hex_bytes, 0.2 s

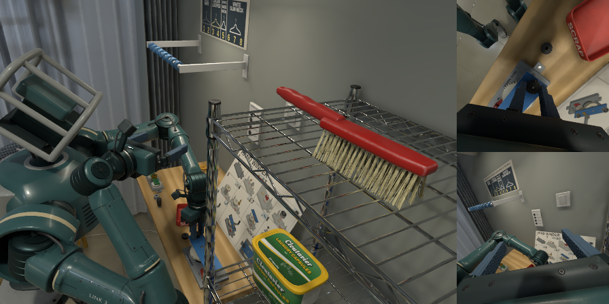R -141 350 689, 47 7 88, 88 0 -47, 110. L -67 771 838, 0 100 -1, 63 1 78, 26. Base. Camera 850, 2 47 88, 100 -5 0

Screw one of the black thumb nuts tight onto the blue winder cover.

800800800800800800000800800800800800800AB4800800800
